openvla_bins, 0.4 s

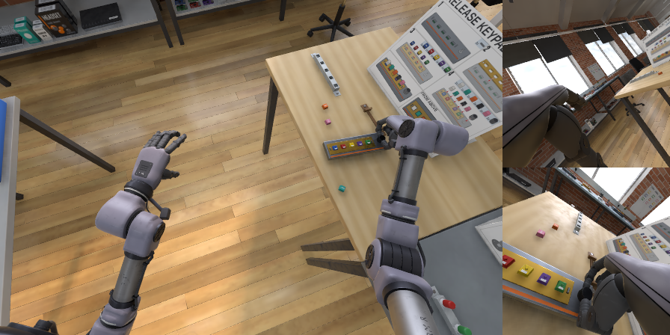R 440 -97 740, 0 36 93, -1 -93 36, 8, tips 15 29 108, 22 59 110, 5 45 63, -12 43 56, -28 40 51. L -212 -34 630, 22 -27 94, -20 93 32, 96, tips 15 12 123, 26 -105 124, 5 -106 125, -16 -106 122, -40 -102 103. Base. Camera 683, 0 -36 -93

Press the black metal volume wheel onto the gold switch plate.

128 132 134 128 128 128 0 128 128 128 128 128 128 128 128 128 128 128 128 128 128 128 128 128 128 128 128 128 255 128 128 128 128 128 128 128 128 128 128 128 128 128 128 128 128 128 128
